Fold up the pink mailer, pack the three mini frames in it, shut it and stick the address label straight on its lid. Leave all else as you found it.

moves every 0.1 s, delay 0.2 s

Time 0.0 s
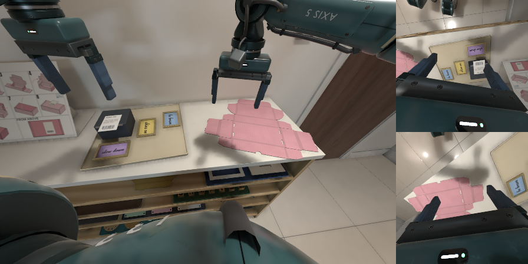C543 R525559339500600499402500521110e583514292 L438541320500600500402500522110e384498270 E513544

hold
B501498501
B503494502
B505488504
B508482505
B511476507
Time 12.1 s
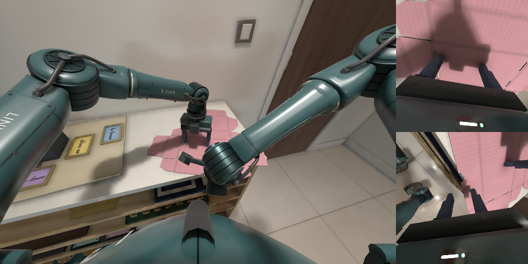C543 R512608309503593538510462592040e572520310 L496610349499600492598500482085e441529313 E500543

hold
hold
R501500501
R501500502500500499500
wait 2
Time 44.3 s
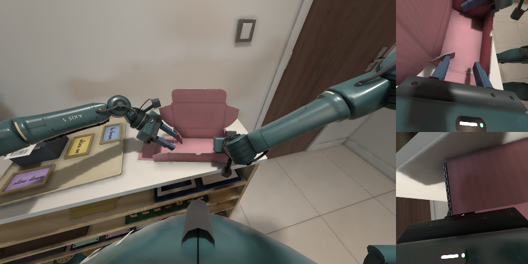C543 R526607347501568573400500501009e586524307 L475597341571571500500500400055e385553289 E500543

L478484462
L484493457
L489503455e481492465
Re498497501 L494511458e484496470
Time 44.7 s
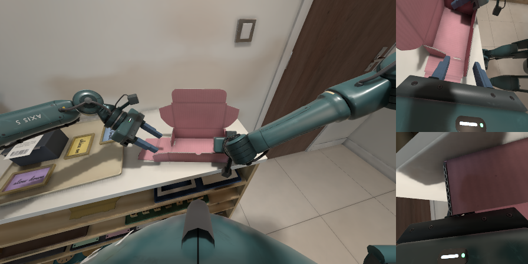C543 R526607347501568573400500501009e586524307 L464589329571571500500500400055e376549276 E500543

L499520469
L503529483
L505529499
L505523511
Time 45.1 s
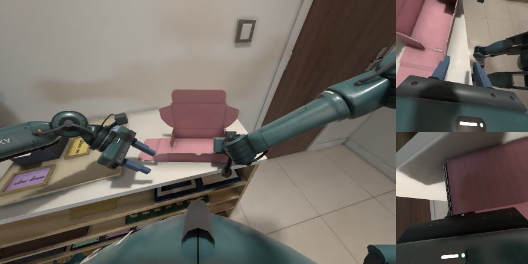C543 R526607347501568573400500501009e585524307 L462596314571571500500500400055e370548264 E500543

L505513518
L506505522
L509501523
L513500521
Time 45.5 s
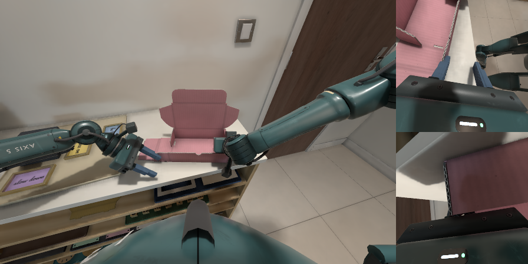C543 R526607347501568573400500501009e585524307 L464604318571571500500500400055e372552268 E500543

L518500515
L522499510500500500492
L524499506e512498519
L525500502501500500478
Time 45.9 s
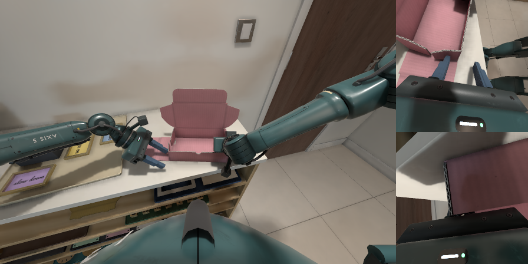C543 R526607347502568573400500502009e585524307 L470604326571571499500500400055e376553276 E500543

L520500500
L514500498500500499480
L508500499
L504500500500500500484
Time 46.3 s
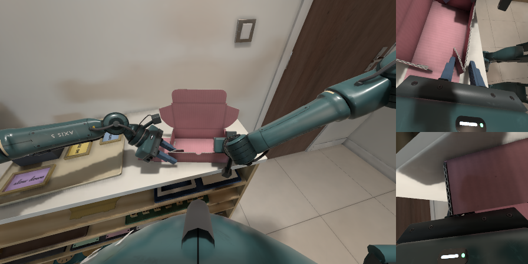C543 R526607347501568573400500501009e585524307 L479603327570571500500500400029e381553283 E500543

L502500501
L500500501500500500513
L496499501
L489497501500500500524
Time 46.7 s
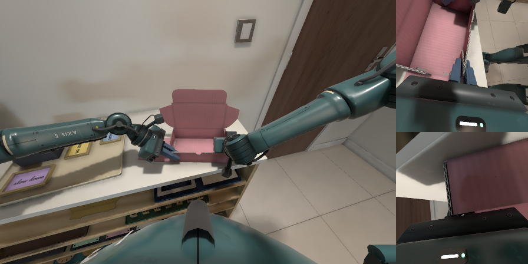C543 R526607347501569573400500501009e585524307 L481604327571571500500500400008e382553284 E500543

L480494501
L472491501500500500517
L463487503
L460486504
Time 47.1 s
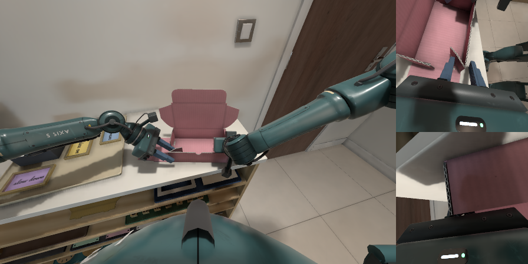C543 R526607347500568573400500501009e585524307 L475602328571571500500500400039e380553282 E500543

L473490503
hold
L500500500
hold
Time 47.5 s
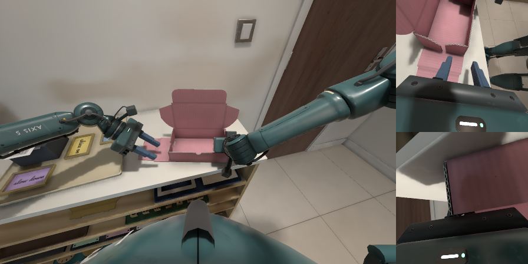C543 R526607347501568573400500501009e585524307 L462597329571570500500501400046e374551273 E500543

hold
hold
R500497500 L481494504498493503515
R500493500 L462490508496485505530
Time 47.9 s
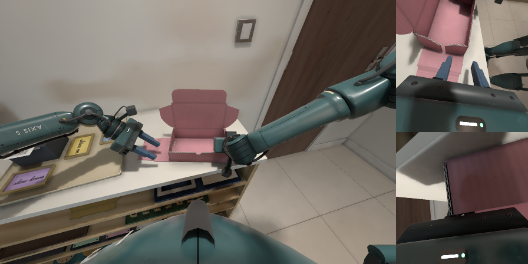C543 R526607347501568573400500501009e585524307 L462597329571570500500500400046e374551273 E500543

R500487500 L454491509496483507500
R500484500 L458499508496486508531
R500483500 L464511508496491508500
R500485500 L472521508497495507525
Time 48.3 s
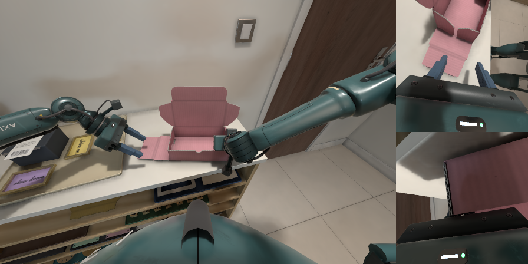C543 R526604347501568573400500501009e586522306 L448594331565576509518496402072e371548266 E500543

R500490500 L485527508499500506500
R500495500 L499528507500503505500e506503514
L513519504500504503500
L520507501501505501500
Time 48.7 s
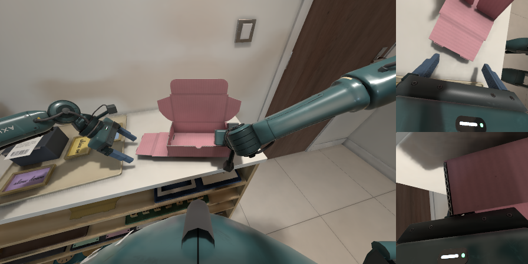C543 R526598347501568573400500501009e587518304 L439603335557582510524495403101e370548265 E500543

R500502500 L517494500502505500500
R500504500 L511484500503506500500
R499509500 L511479500505506500497
R498514500 L515479499508507500500
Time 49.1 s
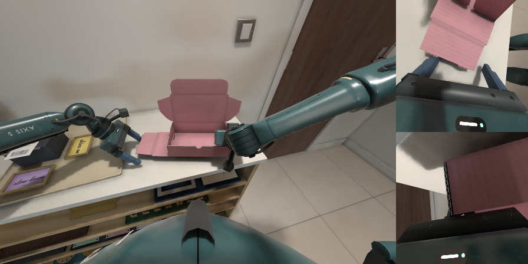C543 R526599347501568573400501501009e587518304 L445605335556583508518497402101e372549270 E500543

R499517500 L521483500512505502500
R499516500 L526488500514502503504
R499512500 L532492500513499504500
R499507500 L534496500510497504500
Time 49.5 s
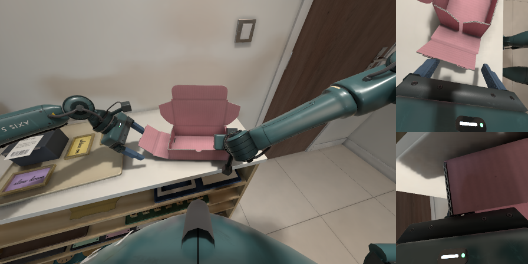C543 R526605347501568573400500501009e586522306 L452597335555582514510511401098e373547271 E500543

L535500499505495505500
L535506497500494506500e519494531
L527501500500496506500e520494528
L519499501500499505486e516497521
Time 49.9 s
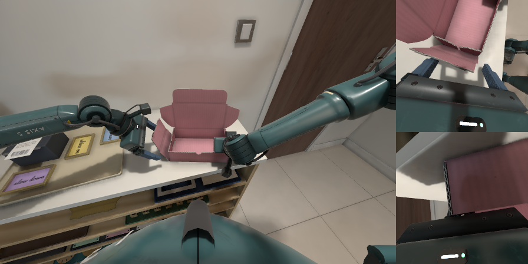C543 R526607347501569573400500501009e586524307 L465596335547584527515523404102e376546277 E500543

L514500502500501504500e513499516
L511502504500502503486e511499513
L510502504498506504500e512495514
L510502503495511507500e517495518
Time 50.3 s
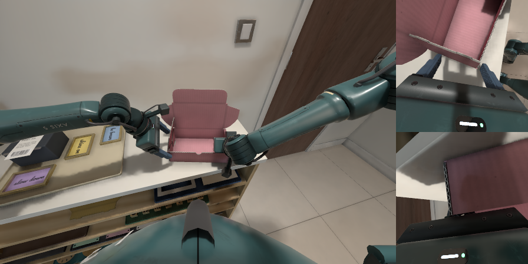C543 R526607347501569573400500502009e586524307 L472596336540587528515524404088e383545287 E500543

L508503501493515511500
L505503499492518515509
L495504499496527516500
L487505499500536515493
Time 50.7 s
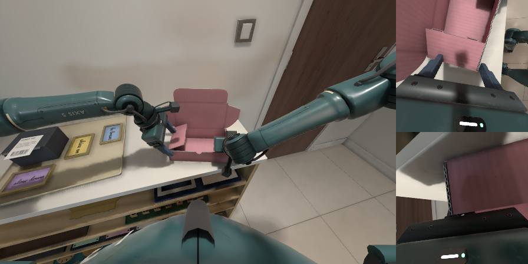C543 R526607347502569572400501503009e585524307 L475596337532593517498518402087e389542294 E500543

L487506505505533514500
L491506509508525514468
L496505511511518515500
L498504511513515514470
